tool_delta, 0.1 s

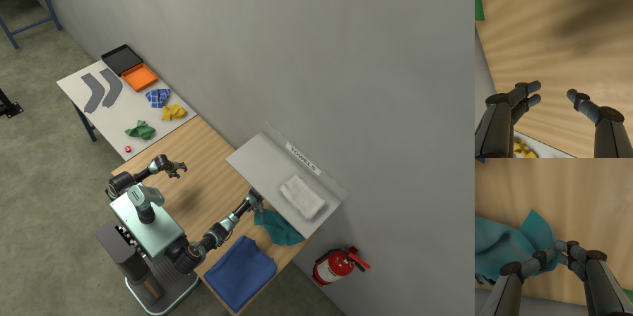R 312 1884 734, 15 99 -5, -72 15 68, 0, tips 0 -5 141, 12 8 145, -12 10 145. L -172 1806 936, 35 91 24, -75 42 -51, 40, tips 0 29 145, 12 -28 147, -12 -28 147. Base. Camera 1944, 9 86 50, 99 -10 0

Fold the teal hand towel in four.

R500501500500500500500t500523486i500480489m500477488 L499500500500500500501t500501500i500500500m500500500 B501559500
